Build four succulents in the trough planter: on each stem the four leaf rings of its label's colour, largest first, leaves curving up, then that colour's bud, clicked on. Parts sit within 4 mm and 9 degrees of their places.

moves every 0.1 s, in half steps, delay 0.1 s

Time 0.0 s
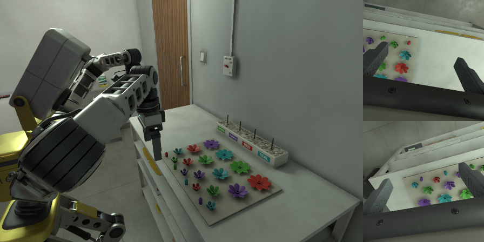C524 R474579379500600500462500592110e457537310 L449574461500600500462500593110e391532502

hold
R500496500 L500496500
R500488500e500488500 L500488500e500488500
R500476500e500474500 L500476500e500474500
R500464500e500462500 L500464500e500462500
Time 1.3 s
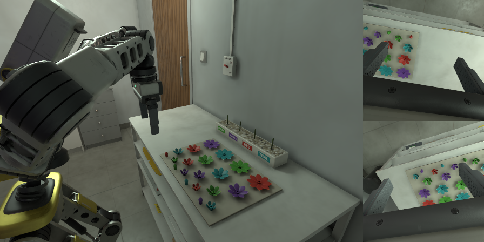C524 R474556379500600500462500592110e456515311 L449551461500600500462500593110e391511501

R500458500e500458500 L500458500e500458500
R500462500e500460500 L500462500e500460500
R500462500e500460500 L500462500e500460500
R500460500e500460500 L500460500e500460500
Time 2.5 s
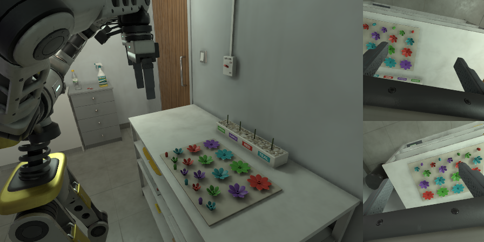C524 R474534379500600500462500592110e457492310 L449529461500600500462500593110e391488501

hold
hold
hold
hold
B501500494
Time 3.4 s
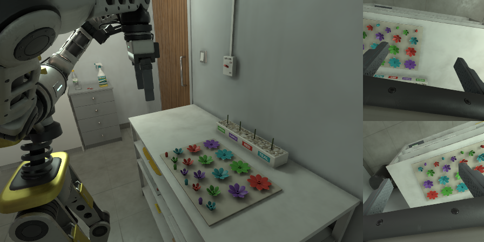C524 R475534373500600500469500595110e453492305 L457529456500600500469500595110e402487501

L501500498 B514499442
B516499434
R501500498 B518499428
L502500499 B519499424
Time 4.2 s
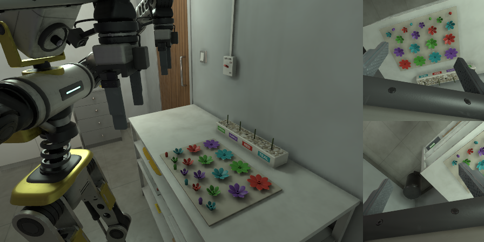C524 R472534335500600500511500599110e423492283 L490529418500600500511500599110e459487482

B517499429
B516499435
B514499443
L499500502 B512499452
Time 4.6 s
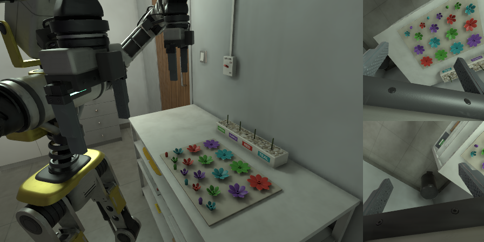C524 R465534319500600500530500595110e407492278 L499529397500600500531500595110e481487466

R499500502 B509500462
B506500472
B504500484
R501500502 L499500502
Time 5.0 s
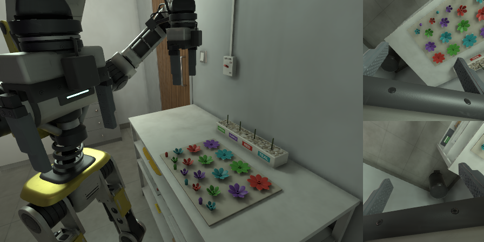C524 R461534312500600500539500592110e400492276 L502529387500600500539500592110e490487457

L499500502
hold
hold
hold
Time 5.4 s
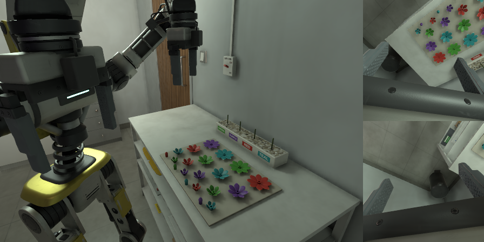C524 R462534313500600500538500592110e401492276 L502529388500600500539500592110e490487457

hold
hold
L500500500500460500500
L500500500500418500500
L500500500500402500500e479476500
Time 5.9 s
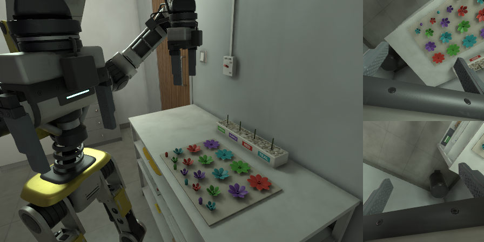C524 R462535312500600500539500592110e401492276 L502529388500600500520500598110e489486458

L500500500500402500500
L500500500500402500500e476474497
L500500500500400500500
L500498500500400500500
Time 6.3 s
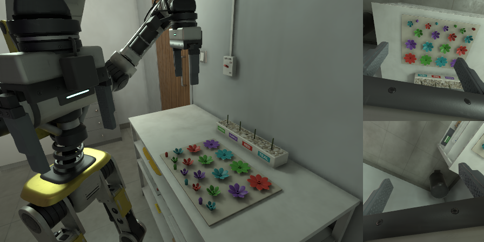C524 R462535312500600500539500592110e401491276 L502529388500600500450500587110e484481457

L500498500500402500500
L500500500500402500500e488490499
L500500500500400500500e498500501
L500500500500400500500e499500502
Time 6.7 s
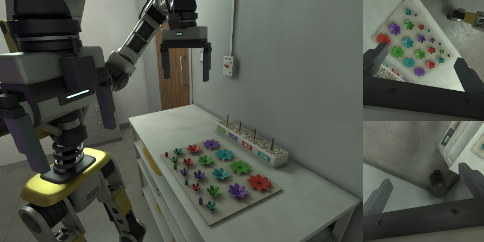C524 R462535312500600500539500592110e401492276 L502529388500600500408500540110e482478457

L500500500500402500500e499500502
L500500500500402500500e500500500
L500500500500400500500e498498499
L500500500500400500500e502500501
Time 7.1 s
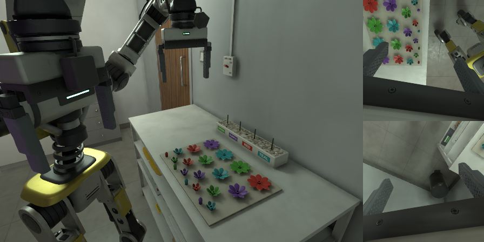C524 R462535312500600500539500592110e401492276 L502529388500600500408500460110e481478457

L503504503501406498460
L516526523504428493460e506510514
L531548546510452488460e515524529
L541566561510464486460e524540540
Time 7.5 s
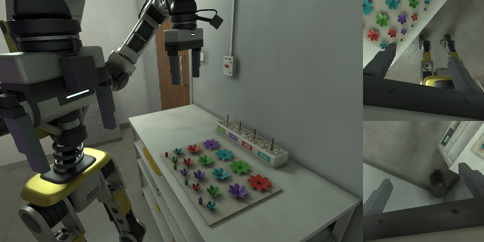C524 R462535312500600500539500592110e401491276 L503531389502600501444502417072e482479458

L546572567510466486463e520540541
L545574569511466484500e521546543
L545572569509466484500e517544542
L547574569507468483500e517550542
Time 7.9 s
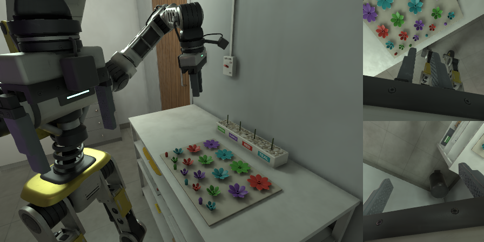C524 R462535312500600500539500592110e400492276 L514548405512599512472515405025e487490469

L547574569507468481500e520558541
L547574569507468481500e518564540
L545572569505468481500e512564539
L545572569506468479500e510570538
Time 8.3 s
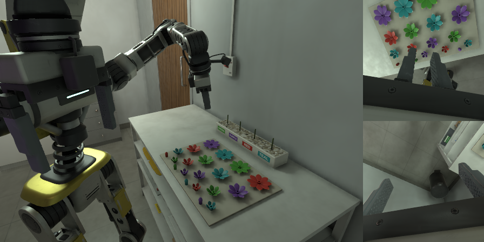C524 R462535312500600500539500592110e400492276 L524564420521596520498521402025e491503478

L545572569506468479500e507568535
L547572569504468478500e501566534
L548570567503470476500e496558530
L548572567503470476500e494556528
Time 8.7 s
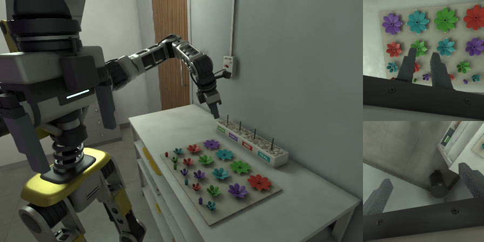C524 R462535312500600500539500592110e400492276 L534579434530591529524522406025e491517485

L545572569501470475500
L545576564501472473500e496548515
L540580559501472473500e500544506
L532582548499472473500e507538496
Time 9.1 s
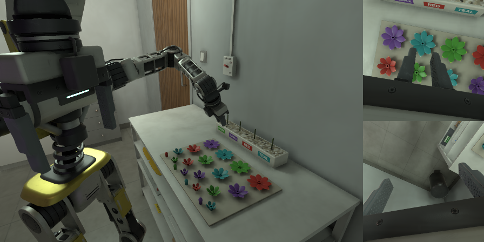C524 R462534313500600500539500592110e400492276 L543595449538584538548517414025e490527488

L527582537497472472500
L520582526497474472500
L514584518497476474500
L506580510498486483500
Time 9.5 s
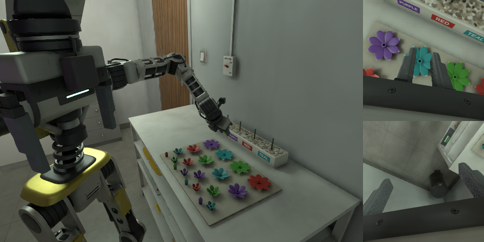C524 R462535312500600500539500592110e400491276 L549613456546576545567504425025e494535484

L501576502
L500560500
L500542500e512514480
L501522498
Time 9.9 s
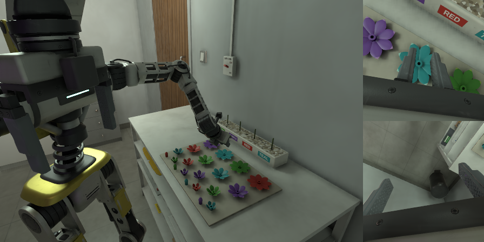C524 R462535312500600500539500592110e400491276 L549627457548574547570500428025e497540480

hold
L500500500
hold
hold
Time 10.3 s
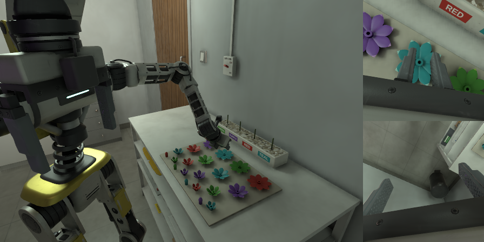C524 R462534312500600500539500592110e401491276 L549630457548574547570500428025e498541479

hold
L500516500
L499534502
L499542502
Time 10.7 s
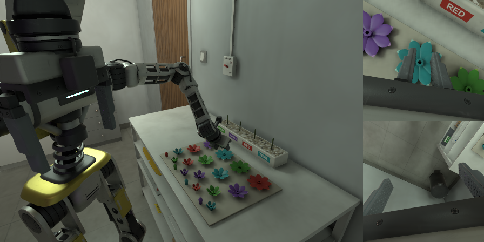C524 R462534312500600500539500592110e401491276 L549632457548574547570500428025e498541478

L500536500
L498524499
L500512500498498499500
hold
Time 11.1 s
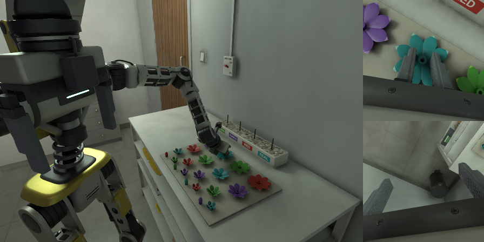C524 R462535312500600500539500592110e401491276 L549639457548574547570500428025e499546475

hold
hold
L501502498500502500485
hold
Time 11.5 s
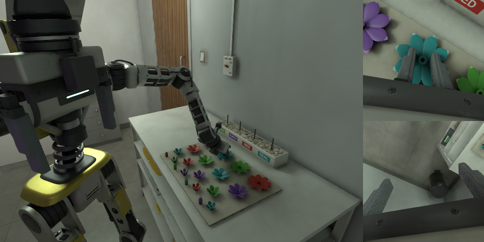C524 R462535312500600500539500592110e401491276 L549639457548574547570500429014e499546475

L500502500500500500500
L500502500500500500496
L505494497500502500496
L517482492500508500504
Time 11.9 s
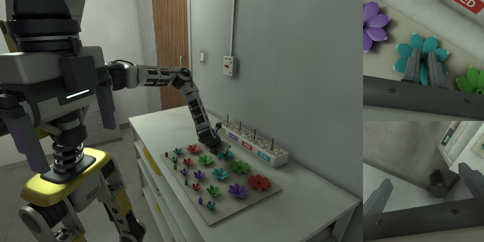C524 R462535312500600500539500592110e401491276 L549638457548574546569500428014e499546475

L536468483500516500500
L557458472500526500500e504474499
L572452464500534500500e508472492
L578452459500536500500e502482499
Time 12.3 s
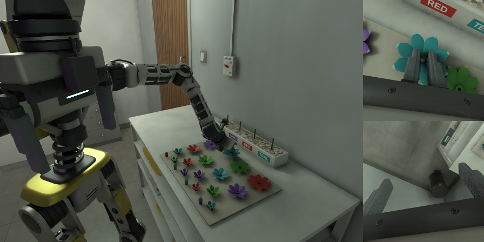C524 R462535312500600500539500592110e401492276 L559631452554574539559500419013e499543475

L578452457500536500500e503492497
L576452459500536500500
L576448457501538498500
L576448457501538498500
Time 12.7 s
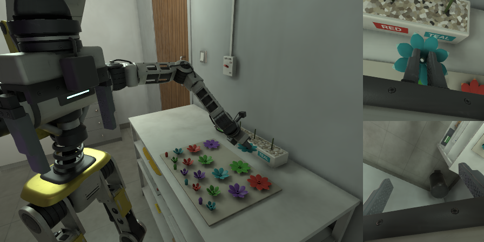C524 R462535312500600500539500592110e400492276 L575621443562574523535500406013e500539474

L576450459500536500500
L576452459500536500500
L569454459500534500500e515486467
L560460465500530500500e513486466
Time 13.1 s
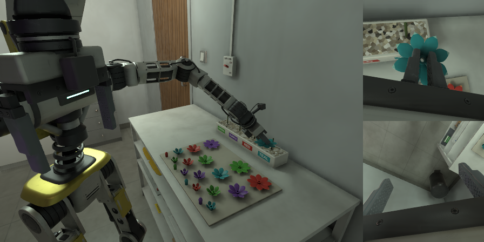C524 R462535312500600500539500592110e401492276 L593610433567574504506500400013e504535468

L544476475501522498500
L526498488501514498500
L509510496500506500500
L502506499
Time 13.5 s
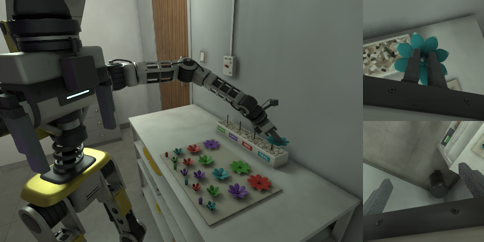C524 R462535312500600500539500592110e401492276 L599607430567574496495500400013e505536463

hold
hold
hold
L503502518
L509502536498500499500
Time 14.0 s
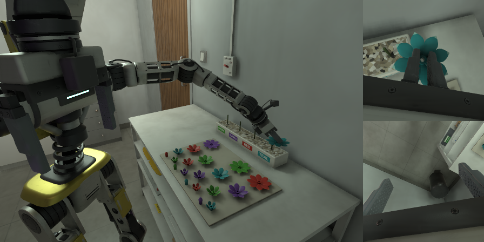C524 R462535312500600500539500592110e401492276 L599608430567574496495500400013e505536463

L512504555496500499500
L514504564496500499500
L513504559496500499500
L512504547
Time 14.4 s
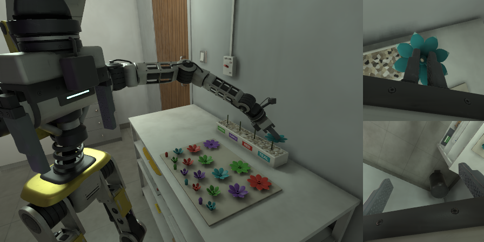C524 R462535312500600500539500592110e401492276 L602608442567574495495498400013e503539468

L509508529
L504512516
L500512506
L499512502
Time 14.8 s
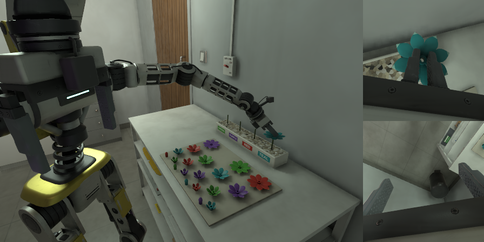C524 R462535312500600500539500592110e401492276 L603610447568573494495497400013e503540469

L500512500498500499500
L501510498
hold
hold
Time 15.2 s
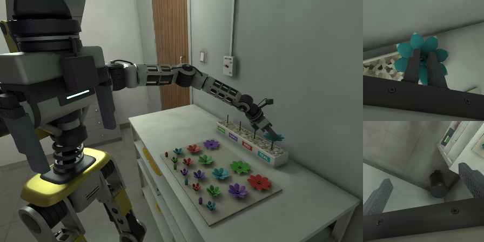C524 R462535312500600500539500592110e401492276 L603613447568573493495496400013e503542468

L500500500
hold
L500504500
L500514500
L500528500
L500542500
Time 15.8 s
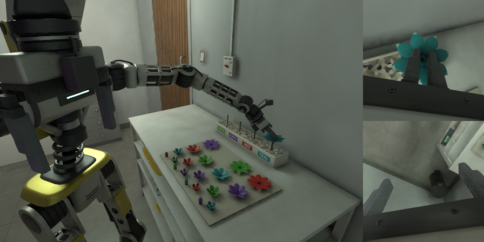C524 R462535312500600500539500592110e401492276 L603615447568573493495496400013e503544467

L500546500
L500542500
L500532500
L500520500
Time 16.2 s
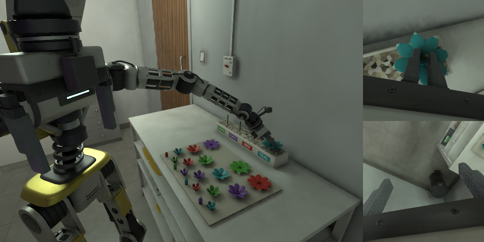C524 R462535312500600500539500592110e401492276 L603623447568573493495496400013e503549464

L500510500500500500512
hold
hold
hold
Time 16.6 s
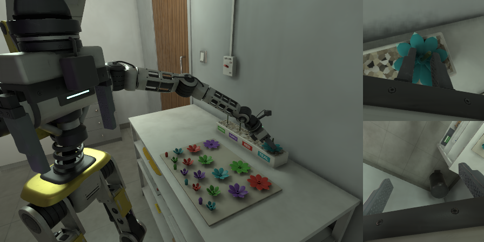C524 R462535312500600500539500592110e401492276 L603626447568573493495496400025e503551462

L500496500
L500480500
L498458499
L495432495
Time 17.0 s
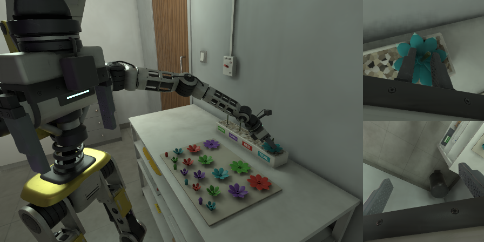C524 R462535312500600500539500592110e401492276 L603624447568573493494496400025e503550463

L488418482e497430532
L470436457501498504500e501434519
L452470433504494509500e501454504
L447510423503492511500
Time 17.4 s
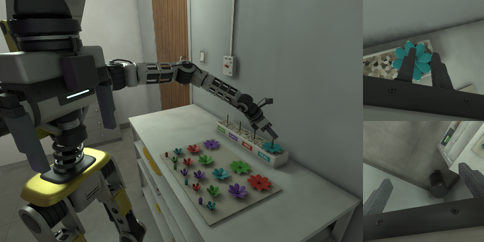C524 R462534313500600500539500592110e401492276 L600609443567574494495496400025e503537469

L447536421501492511500
L447552421501494511500
L447552421502494509500
L447552423502494509500
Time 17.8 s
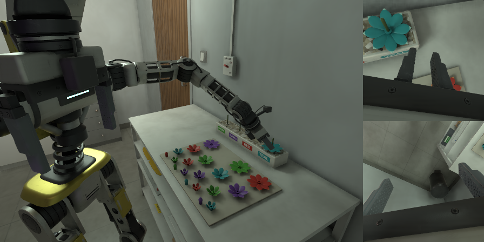C524 R462535312500600500539500592110e401492276 L589615426561579499500498400025e505536464

L446550425502494509500e514520448
L453546431502494509500e510516449
L460542441500494508500e509520451
L473538462
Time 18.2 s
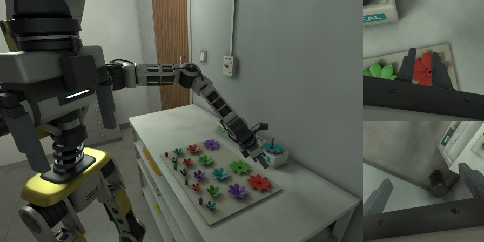C524 R462534312500600500539500592110e401491276 L578625410557582503505500400025e507540454

L487530480
L495516495
L499506498
L500500500
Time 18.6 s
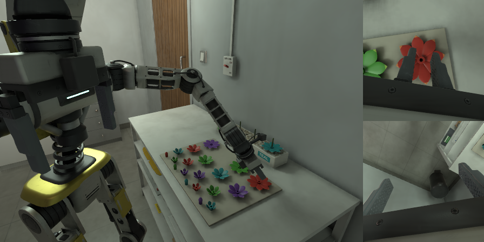C524 R462535312500600500539500592110e401492276 L574632405555584503507500400025e508544449

hold
L500502500
L500514500
L500528500
L500532500
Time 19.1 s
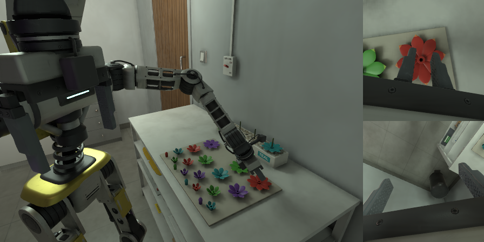C524 R462535312500600500539500592110e401492276 L574635405555584503507500400025e508546448

L499528498
L498520499
L500510500
L500504500
